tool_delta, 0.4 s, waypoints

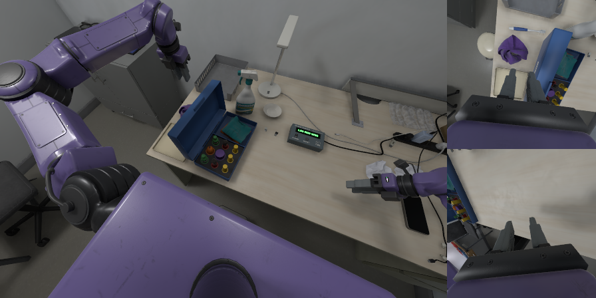R 501 577 141, -50 85 18, 80 53 -28, 34. L -164 397 547, 8 98 19, 93 -1 -37, 25. Base. Head 25 62. Camera 697, 0 88 47, 100 0 0

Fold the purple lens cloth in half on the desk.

R500500500 L496441619501504499510
